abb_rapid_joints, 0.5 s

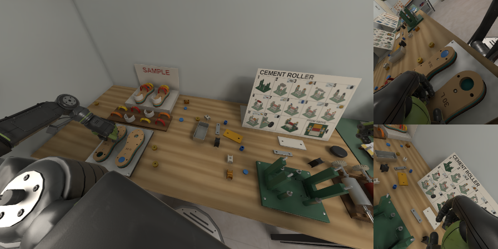R joints 83 71 -58 105 98 -79 -5, 456 -301 253, 0 -1 -100, 76 65 -1, 10, tips 17 29 106, 17 65 108, 7 44 74, -10 40 66, -21 39 60. L joints 107 115 -117 94 120 -83 -99, 206 517 32, 0 0 -100, -26 96 0, 13, tips 17 -27 105, 18 -67 105, 7 -44 74, -10 -40 66, -22 -39 60. Torso joints 369. Base. Head 29 49. Camera 86 35 535, 58 32 -75, 48 -88 0
T_ROB_R: MoveAbsJ [82.9,70.6,-57.7,105.4,97.8,-78.9,-5.1], vmax, fine, tool0;
T_ROB_R: g_MoveTo 10.3;
T_ROB_R: Set_thumb [17.3,29.0,106.1];
T_ROB_R: Set_index [17.5,65.1,107.6];
T_ROB_R: Set_middle [6.6,43.5,73.8];
T_ROB_R: Set_ring [-10.0,40.4,65.7];
T_ROB_R: Set_little [-21.3,39.0,59.8];
T_ROB_L: MoveAbsJ [106.6,115.2,-116.9,94.3,119.5,-83.0,-99.3], vmax, fine, tool0;
T_ROB_L: g_MoveTo 13.4;
T_ROB_L: Set_thumb [17.3,-26.9,104.5];
T_ROB_L: Set_index [17.8,-66.7,105.4];
T_ROB_L: Set_middle [6.5,-43.8,74.5];
T_ROB_L: Set_ring [-9.9,-40.4,66.5];
T_ROB_L: Set_little [-21.7,-38.8,60.1];
Set_torso [368.9];
Set_base [0.0,0.0,0.0];
Set_head [28.6,48.7];

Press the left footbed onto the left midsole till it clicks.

T_ROB_R: MoveAbsJ [83.0,70.6,-57.6,105.4,97.9,-79.0,-5.2], vmax, fine, tool0;
T_ROB_R: g_MoveTo 10.7;
T_ROB_R: Set_thumb [17.3,29.3,105.7];
T_ROB_R: Set_index [17.5,65.0,107.4];
T_ROB_R: Set_middle [6.5,43.6,74.0];
T_ROB_R: Set_ring [-10.0,40.4,65.9];
T_ROB_R: Set_little [-21.1,39.0,59.7];
T_ROB_L: MoveAbsJ [105.8,115.6,-114.6,95.2,119.5,-84.5,-98.0], vmax, fine, tool0;
T_ROB_L: g_MoveTo 2.5;
T_ROB_L: Set_thumb [18.1,-34.0,104.1];
T_ROB_L: Set_index [18.6,-61.0,105.1];
T_ROB_L: Set_middle [6.6,-43.9,70.5];
T_ROB_L: Set_ring [-9.8,-40.4,62.7];
T_ROB_L: Set_little [-20.6,-39.8,56.7];
Set_base [0.1,-0.1,-0.1];
